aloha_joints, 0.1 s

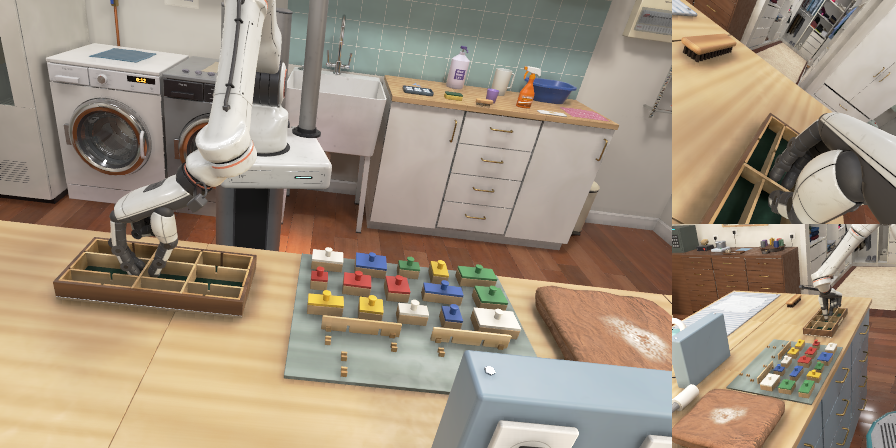R joints 13 29 111 -69 65 112, 530 -256 42, -1 -5 -100, -27 -96 5, 10, tips 21 50 176, 34 82 178, 9 82 178, -14 59 82, -31 58 74. Torso joints 589. Base. Camera 1316 -140 579, -84 26 -48, 23 96 12
[0.219, 0.514, 1.940, -1.206, 1.127, 1.963, 0.08, 0.021, 0.050, 0.176, 0.034, 0.082, 0.178, 0.009, 0.082, 0.178, -0.014, 0.059, 0.082, -0.031, 0.058, 0.074, 0.589, 0.000, 0.000, 0.000]

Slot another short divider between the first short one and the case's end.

[0.219, 0.514, 1.940, -1.207, 1.127, 1.964, 0.09, 0.021, 0.049, 0.176, 0.034, 0.084, 0.178, 0.009, 0.084, 0.178, -0.014, 0.057, 0.088, -0.030, 0.056, 0.081, 0.589, 0.000, 0.000, 0.000]
